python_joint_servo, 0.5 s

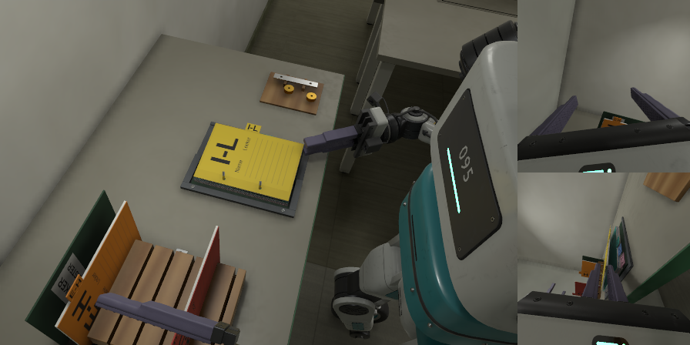R joints -49 -9 34 125 -66 58 -16, 303 -263 51, 91 41 -5, -1 -10 -100, 17. L joints 4 23 12 142 -152 58 33, 523 277 297, 99 -16 -4, -12 -89 44, 128. Torso joints 378. Base. Camera 379 325 735, 3 -59 -81, -99 -14 6
right.servo_j([-0.858, -0.154, 0.589, 2.185, -1.156, 1.006, -0.282])
right.gripper.move(0.017)
left.servo_j([0.074, 0.402, 0.217, 2.481, -2.654, 1.015, 0.573])
left.gripper.move(0.128)
torso.move(0.378)
base.move(0.000, 0.000, 0.000)

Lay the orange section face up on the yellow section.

right.servo_j([-0.797, 0.045, 0.710, 2.173, -1.048, 1.218, -0.457])
right.gripper.move(0.016)
